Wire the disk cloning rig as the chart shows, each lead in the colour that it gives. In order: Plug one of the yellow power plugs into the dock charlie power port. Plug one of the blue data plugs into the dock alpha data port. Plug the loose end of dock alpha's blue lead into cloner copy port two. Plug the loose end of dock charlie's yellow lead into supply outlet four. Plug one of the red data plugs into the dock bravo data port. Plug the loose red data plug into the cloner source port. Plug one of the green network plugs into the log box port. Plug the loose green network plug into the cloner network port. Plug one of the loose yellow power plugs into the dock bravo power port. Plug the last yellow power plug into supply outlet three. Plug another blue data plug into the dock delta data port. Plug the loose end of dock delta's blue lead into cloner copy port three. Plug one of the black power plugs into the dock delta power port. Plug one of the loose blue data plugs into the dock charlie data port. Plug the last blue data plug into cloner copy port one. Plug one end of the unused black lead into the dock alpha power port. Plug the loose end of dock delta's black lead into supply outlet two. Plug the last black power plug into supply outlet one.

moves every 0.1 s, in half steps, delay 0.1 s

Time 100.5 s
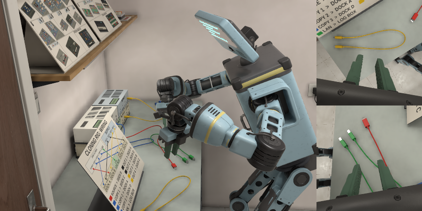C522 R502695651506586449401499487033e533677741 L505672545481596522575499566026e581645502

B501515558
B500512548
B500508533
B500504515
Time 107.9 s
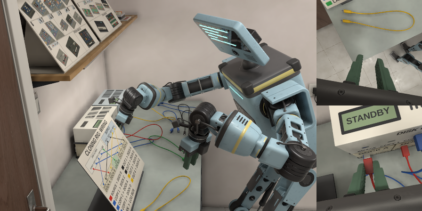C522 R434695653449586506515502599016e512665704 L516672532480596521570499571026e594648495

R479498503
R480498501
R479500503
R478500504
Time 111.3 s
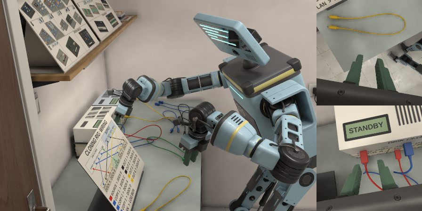C522 R437685657451587503508501600033e512661710 L517677548481596522574500567026e588651496

R573472577503470488500e524498599 L481536606502510501500e426524534
R574476582503468488500e532496602 L488536610502510501500
R575478585502466489500e539496602 L496534616502510501500
R575480585502464489500 L502536620502510501503
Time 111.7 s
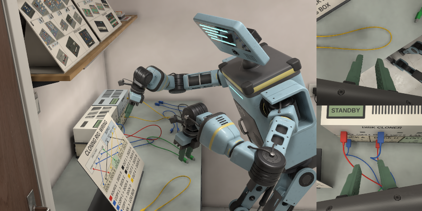C522 R454678675457590495484498599033e519661736 L514686574482595525579499561026e569659506

R577482586502464489500 L511536622502510501500
R577480586501464491500 L523536622502510501500
R577480586501464491500 L540536615502510501500
R575480585500464493500 L557536604502510501500
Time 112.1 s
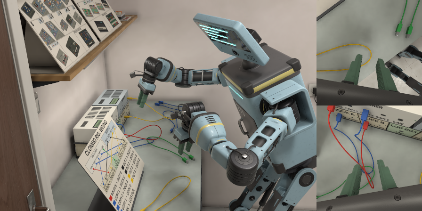C522 R470673693464592486459498591033e532660756 L518694600483595527584499555029e554666520

R573480581499466494500 L562538593502510501500
R567482575499468494500 L555540586502510501500
R555486562499474494500 L536542578502508501500
R540488547498480496500 L516542569502506501500
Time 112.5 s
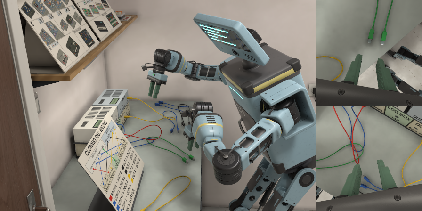C522 R485669710471593479438499579033e548655771 L530702620484595529587500549029e547674533

R522494525 L500542546
R506498509 L496538524
L497522508
hold
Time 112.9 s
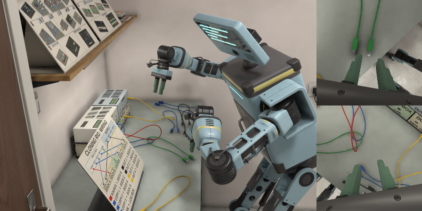C522 R489668714474594477433500574033e553653773 L530711629484594529588500547029e546679539

R500500500 L500500500
hold
R500500500500498500500 L500504500500500500497
L498520503500496500500e503504499
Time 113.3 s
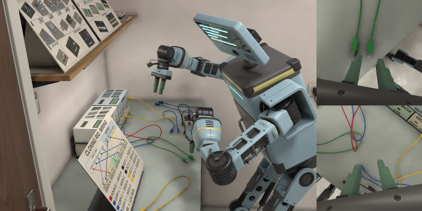C522 R489668714474594477433500574033e553653773 L530711629484594529588500547026e546679539

L497540508500494500500
L495550514502494501500
L495552514502494501500
L495540511
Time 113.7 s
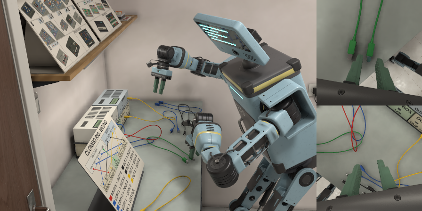C522 R489668715474594477433500574033e553653773 L529721631483594529586500551026e548683540

L497526508500498500497
L498512503500500500497
hold
L500504500500500500477
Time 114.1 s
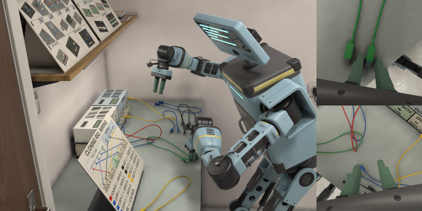C522 R489668714474594477433500574033e553653773 L529724632482594529586500551023e548685541

hold
hold
hold
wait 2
L497484498
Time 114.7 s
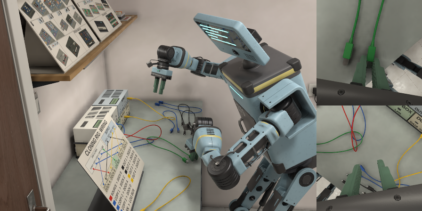C522 R489668715474594477433500574033e553653773 L529724633483594529586500551012e549685541

L496464499500500500500
L494440501502506501500
R500502500 L491430503503512502500
L478434507506528509500
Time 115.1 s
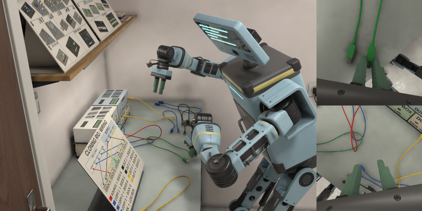C522 R489668715474594477433500574033e553653773 L528715633483594531587500549012e545680541

R501502496500502500500 L466446511511544515500
R504506473494506498500 L458460512514552519500
R508512445485510497500 L456470511515552520500
R512520419478512497500 L458478512516552523500
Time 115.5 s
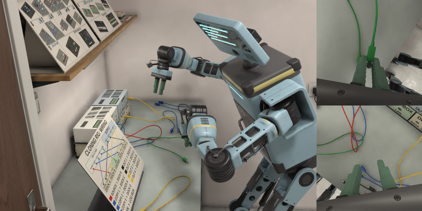C522 R489669711474593474435503576033e551655772 L521704635484589543598508519012e544675538

R513522400473516496500 L457482514517552529500
R509524392472518495500 L457486514517552531500
R509524392470516494500e468534469 L456488511517550531500
R512524394471514492500e471534468 L456488511516548533500
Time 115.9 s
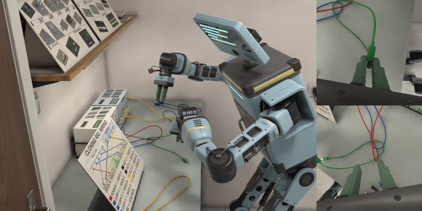C522 R492674689473587459445520581033e545662767 L511701638487579559595528484012e546675535

R517524398472514491500 L458490512517546536500
R521524398474514492500 L457490514518544537500
R523526402474514492497 L456492511519544540500
R518528413478510493497 L456490511519542542500
